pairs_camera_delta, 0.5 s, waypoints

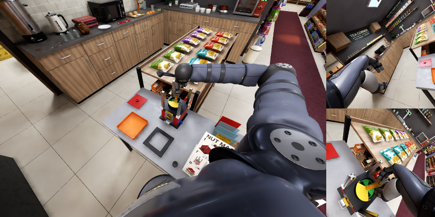R 86 -108 661, 1 62 78, 16 -77 61, 28, tips 15 25 124, 24 69 125, 6 67 125, -10 40 62, -22 40 55. L -514 63 284, -1 5 100, 2 100 -5, 35, tips 15 -22 124, 24 -71 125, 7 -71 125, -10 -40 66, -22 -39 59. Base. Head -27 52. Camera 737, 0 -61 -79

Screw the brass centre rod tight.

R: position x=+0 y=-1 z=-1 rotation rx=+0.3 ry=-32.8 rz=-41.3 grip=+1 thumb thumb_x=+0 thumb_y=+0 thumb_z=+1 index index_x=+0 index_y=-1 index_z=+0 middle middle_x=+1 middle_y=+1 middle_z=+1 ring ring_x=+0 ring_y=+0 ring_z=+4 little little_x=+0 little_y=+0 little_z=+4 | L: position x=+0 y=+0 z=+1 rotation rx=-0.1 ry=-0.4 rz=-0.3 grip=-1 thumb thumb_x=+0 thumb_y=+0 thumb_z=+0 index index_x=+0 index_y=+1 index_z=+0 middle middle_x=+0 middle_y=+0 middle_z=+0 little little_x=+0 little_y=+0 little_z=-1 | base forward=+0 left=+0 turn_left=+0.0
